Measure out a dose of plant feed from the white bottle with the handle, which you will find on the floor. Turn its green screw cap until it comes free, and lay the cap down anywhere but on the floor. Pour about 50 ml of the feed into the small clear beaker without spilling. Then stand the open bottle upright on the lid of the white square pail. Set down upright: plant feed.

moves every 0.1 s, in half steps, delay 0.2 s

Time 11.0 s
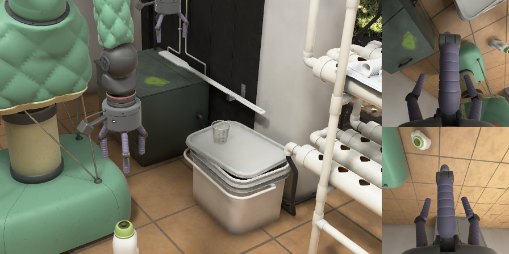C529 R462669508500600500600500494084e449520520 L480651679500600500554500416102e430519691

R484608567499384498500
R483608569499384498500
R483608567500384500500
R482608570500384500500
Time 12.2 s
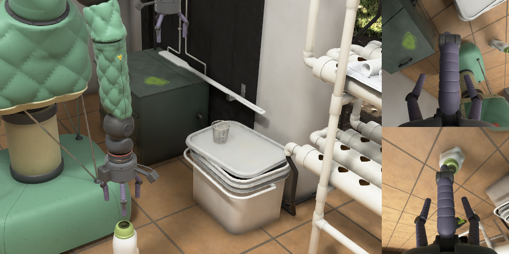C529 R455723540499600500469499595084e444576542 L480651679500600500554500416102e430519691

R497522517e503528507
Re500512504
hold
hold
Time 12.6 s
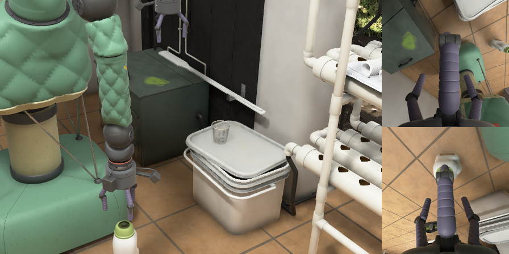C529 R454729544500600500448500585084e445581544 L480651679500600500554500416102e430519691

hold
R499496498
hold
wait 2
R499494498
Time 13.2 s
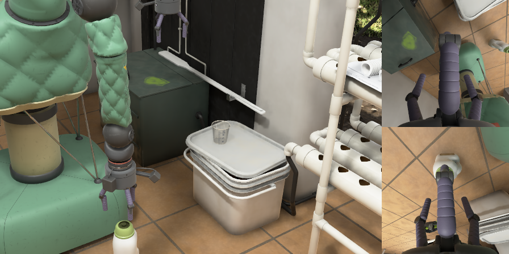C529 R454729544500600500448500585084e444581544 L480651679500600500554500416102e430519691

hold
hold
R498496501
hold
hold
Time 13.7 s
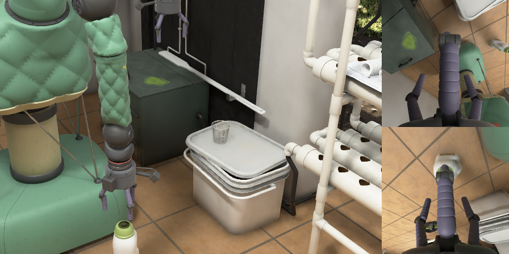C529 R454729544500600500448500585084e444581544 L480651679500600500554500416102e430519691

R500518500
R500538500
R500562500
R501570502
R503568501
R501560502
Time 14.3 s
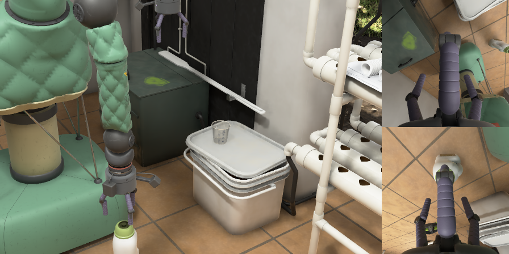C529 R454738544500600500448500585084e445590543 L480651679500600500554500416102e430519691

R502544499
R500528500
R502516499
R500510500
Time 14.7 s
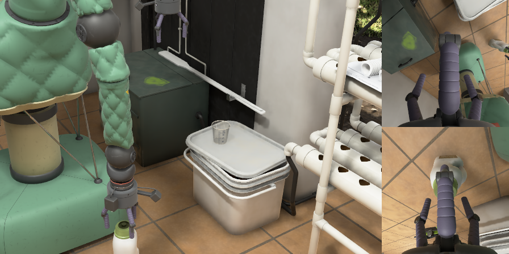C529 R454747544500600500448500585084e445599544 L480651679500600500554500416102e430519691

hold
hold
hold
R500496500500500500460
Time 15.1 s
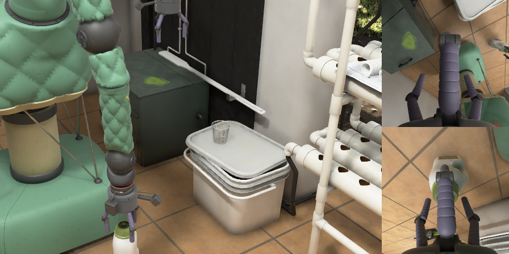C529 R454749544500600500448500585084e445601544 L480651679500600500554500416102e430519691

R500496500500500500460
R500496500500500500460
hold
hold
R498498501499500498460
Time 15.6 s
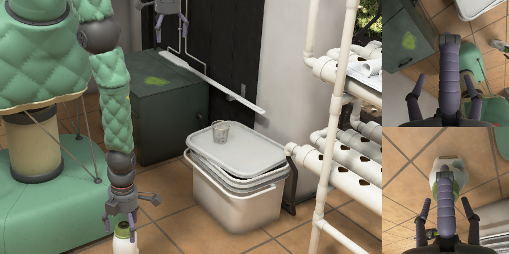C529 R455749544500600500448500585083e445601544 L480651679500600500554500416102e430519691

R498498501499500498460
R498498501500500500490
R500498500500500500490
R500498500500500500490
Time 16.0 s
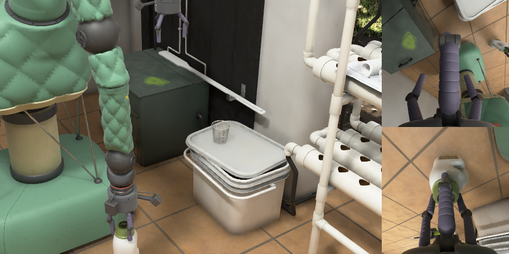C529 R454749544500600500448500585052e445601544 L480651679500600500554500416102e430519691

hold
hold
hold
hold
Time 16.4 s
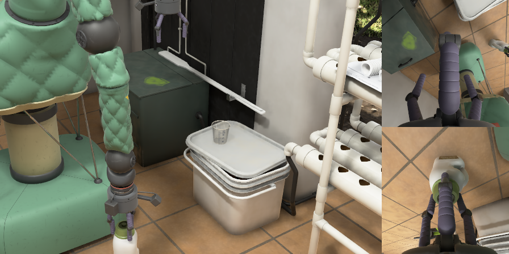C529 R454749544500600500448500585052e445601544 L480651679500600500554500416102e430519691

hold
R500476500 L503506501498504496500
R498454501500504500500 L506514504497508495500
R500434500500526500500 L509522505498510490500
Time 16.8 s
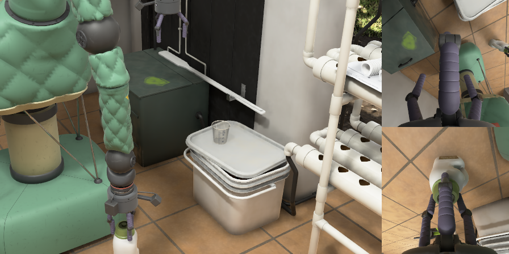C529 R454749544500600500448500585052e445601544 L480651679500600500554500416102e430519691

R498424501500550500500 L512526508497514488500
R498422501500572500500 L514532507497516488500
R498420501500582500500 L514536507496518486500
R498426501500582500500 L514536507495518485500
